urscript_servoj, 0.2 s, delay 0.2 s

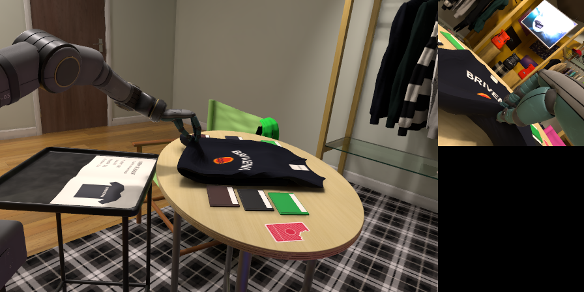R joints 27 65 20 53 -93 69 109, 597 -338 880, 4 -50 -86, 7 -86 50, 1, tips 12 29 106, 18 43 106, 4 42 107. Torso joints 486. Camera -277 -382 1145, 95 -3 -31, 0 -100 8
servoj([0.4629, 1.1402, 0.3418, 0.9220, -1.6284, 1.1997, 1.9054])
rq_move(253)
set_thumb([0.012, 0.029, 0.106])
set_index([0.018, 0.043, 0.106])
set_middle([0.004, 0.042, 0.107])
set_torso([0.486])

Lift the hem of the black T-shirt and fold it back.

servoj([0.6537, 1.1086, 0.5127, 0.6605, -1.3459, 1.0736, 1.3275])
rq_move(255)
set_thumb([0.017, 0.064, 0.090])
set_index([0.015, 0.022, 0.095])
set_middle([0.004, 0.028, 0.099])
